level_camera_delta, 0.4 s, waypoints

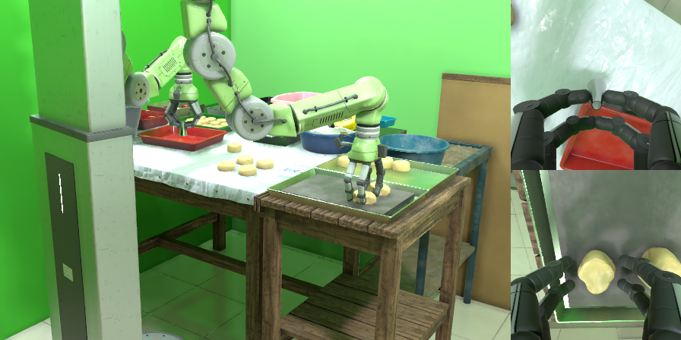R 280 491 1458, 0 100 0, 59 0 81, 59, tips 18 -38 146, 18 38 147, -18 38 147, -18 -38 147. L -232 434 1960, 0 100 0, -98 0 19, 13, tips 18 15 131, 18 -14 131, -18 -6 131, -18 5 131. Base. Camera 530, 0 28 96, 100 -1 0

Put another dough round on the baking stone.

R482473526500500500502t500500500i500501500m500502500r500498500 L500500500500500500487t500492496i500513492m500511494r500489493 B500500500
